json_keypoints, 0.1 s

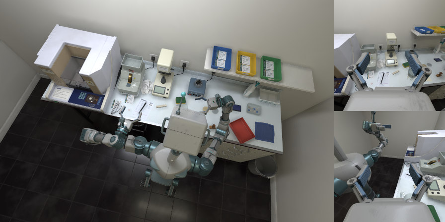R 370 -69 480, -43 90 -6, 90 43 -4, 96. L 190 304 537, 100 -2 -8, -2 -100 -3, 96. Base. Camera -157 31 1496, 39 7 -92, 30 -95 5
{"right": {"points": [421.2, -177.6, 487.7, 317.3, -94.3, 482.7, 422.1, -44.7, 477.8]}, "left": {"points": [70.8, 306.2, 545.7, 189.0, 245.6, 534.7, 191.9, 361.5, 538.6]}, "base": [0.0, 0.0, 0.000]}

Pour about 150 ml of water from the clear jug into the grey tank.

{"right": {"points": [416.4, -169.1, 490.2, 312.5, -85.7, 484.3, 417.3, -36.2, 479.4]}, "left": {"points": [66.0, 314.6, 544.3, 184.2, 253.8, 534.2, 187.2, 369.7, 537.3]}, "base": [-41.6, 29.8, 0.032]}
